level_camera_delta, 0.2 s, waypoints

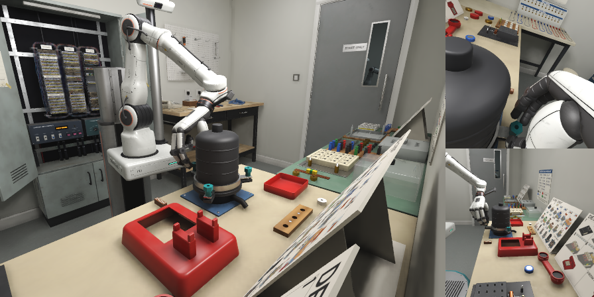R -94 268 743, 14 96 -22, -85 0 -53, 30, tips 22 41 176, 33 94 178, 9 92 178, -14 57 91, -31 56 82. Base. Camera 361, 0 29 96, 100 -1 0

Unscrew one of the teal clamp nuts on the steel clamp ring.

R502502499501551501489t499506500i500494500m500494500r500500501l501499503 B500500500
